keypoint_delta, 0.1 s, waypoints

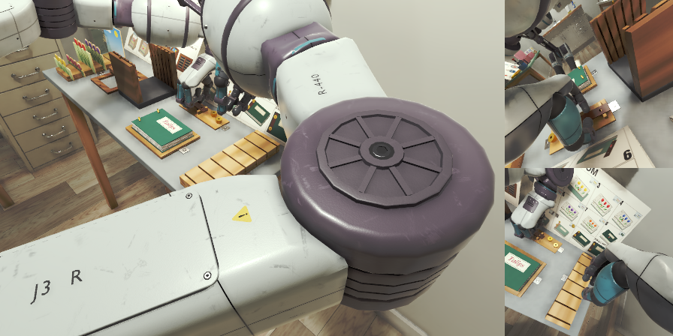R -31 387 601, -24 94 -24, 65 34 68, 14, tips 21 40 153, 34 75 154, 10 75 155. L -151 563 864, 0 100 0, 68 0 73, 4, tips 24 -39 133, 27 -72 135, 9 -54 87. Base. Camera 578, 4 69 72, 100 -6 0

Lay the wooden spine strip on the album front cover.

R500500500502501502497498496t500500500i500500500m500500500 L500498500497500497503500503t501496499i500503499m500500496 B499500500
